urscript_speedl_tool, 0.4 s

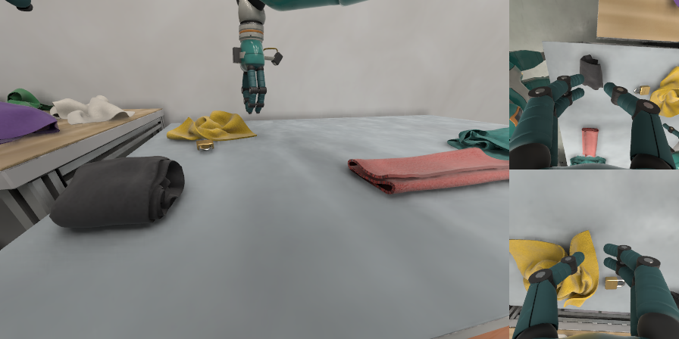R -10 48 502, -1 100 -1, 36 -1 -93, 28, tips 0 -23 146, 12 22 146, -12 22 147. L -198 -77 170, 0 100 0, -18 -1 98, 28, tips 0 23 145, 12 -22 147, -12 -22 147. Base. Head -17 26. Camera 293, 0 44 90, 100 0 0

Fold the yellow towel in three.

speedl(in_tool([0.006, -0.031, 0.024, 0.00, 0.01, -0.01]), a=5) # right
rq_move(200) # right
set_thumb([0.000, 0.000, 0.000]) # right
set_index([0.000, 0.000, 0.000]) # right
set_middle([0.000, 0.000, 0.000]) # right
speedl(in_tool([0.000, 0.000, 0.000, 0.00, 0.00, 0.00]), a=5) # left
rq_move(198) # left
set_thumb([0.000, 0.000, 0.000]) # left
set_index([0.000, 0.000, 0.000]) # left
set_middle([0.000, 0.000, 0.000]) # left
set_base([0.000, 0.000, 0.000])
set_head([0.00, 0.00])
